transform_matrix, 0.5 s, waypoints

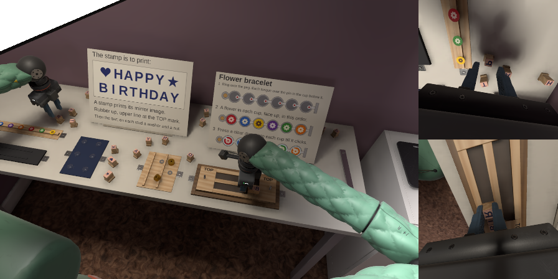R 585 -298 852, 0 1 -100, 100 7 0, 17. L 722 503 869, 0 0 -100, 99 -12 0, 36. Camera 58 -281 1724, 62 13 -78, 24 -97 3
right matrix: -0.069 0.998 -0.002 0.585 0.998 0.070 0.007 -0.298 0.007 -0.001 -1.000 0.852; gripper: 0.017
left matrix: 0.122 0.993 0.001 0.722 0.993 -0.122 0.001 0.503 0.001 0.001 -1.000 0.869; gripper: 0.036

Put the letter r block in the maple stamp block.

right matrix: -0.070 0.998 -0.002 0.585 0.998 0.070 0.001 -0.300 0.001 -0.002 -1.000 0.852; gripper: 0.000
left matrix: 0.138 0.990 0.001 0.723 0.990 -0.138 0.001 0.503 0.001 0.001 -1.000 0.869
